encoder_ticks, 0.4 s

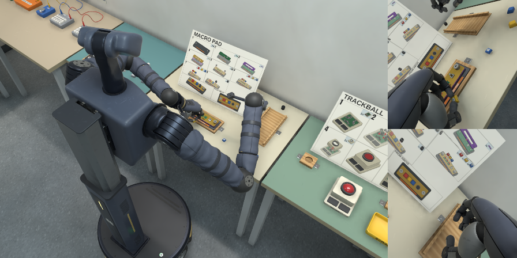R joints 19 44 -11 114 43 -81 12, 523 -300 113, 0 -1 -100, 97 22 0, 17, tips 16 25 106, 17 70 108, 6 43 74, -10 40 66, -21 39 59. L joints 64 14 -97 119 25 -84 80, 375 -79 54, 0 0 -100, -88 47 0, 3, tips 18 -33 107, 18 -57 108, 6 -44 63, -10 -43 56, -22 -42 51. Torso joints 698. Base. Camera -413 -671 1236, 50 37 -78, 59 -80 -1
2262,2544,1928,3346,2541,1123,2189,17,16,25,106,17,70,108,6,43,74,-10,40,66,-21,39,59,2775,2209,943,3404,2331,1093,2963,3,18,-33,107,18,-57,108,6,-44,63,-10,-43,56,-22,-42,51,698,0,0,2048

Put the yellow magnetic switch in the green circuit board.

2263,2544,1928,3347,2541,1122,2190,17,16,25,106,16,69,108,6,43,74,-10,40,65,-21,39,59,2771,2168,995,3292,2342,1009,3064,0,18,-38,104,19,-51,105,7,-45,63,-10,-42,56,-22,-42,51,697,0,0,2048
